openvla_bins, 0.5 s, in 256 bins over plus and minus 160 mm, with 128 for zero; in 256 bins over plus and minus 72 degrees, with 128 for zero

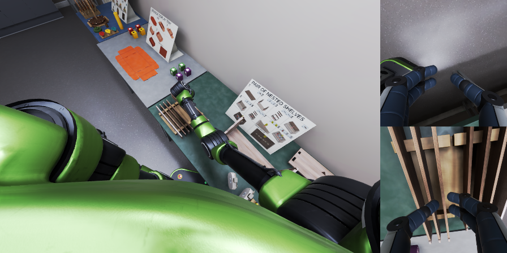R -29 -155 903, -12 35 93, -79 54 -31, 13, tips 0 -16 145, 12 14 147, -12 15 147. L -482 99 725, -18 37 91, -25 -91 32, 22, tips 0 20 145, 12 -19 147, -12 -19 147. Base. Camera 861, -1 -42 -91

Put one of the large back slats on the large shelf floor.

124 128 128 128 128 128 28 128 128 128 128 128 128 128 128 128 124 129 129 128 128 128 44 128 128 128 128 128 128 128 128 128 134 115 131
